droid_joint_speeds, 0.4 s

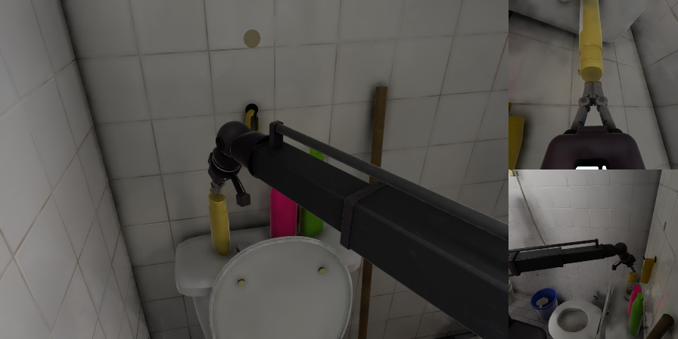R joints -27 189 193 0 -60 0, 906 436 920, 45 23 -86, -45 89 1, 0. Torso joints 588. Camera 170 452 1381, 86 -13 -49, -17 -99 -3

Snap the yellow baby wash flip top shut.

[0.03, -0.040, -0.040, -0.01, -0.07, -0.01, 0.43, 0.000]
